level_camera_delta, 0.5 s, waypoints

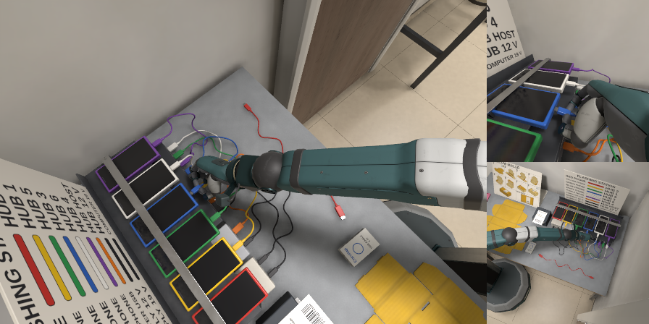R -143 617 130, -48 77 -41, -57 9 82, 0, tips 17 37 105, 19 57 108, 6 45 63. Base. Camera 719, -5 95 31, 100 5 0

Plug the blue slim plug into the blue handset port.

R498496497501500500500t504517490i504482489m500500499 B500500500
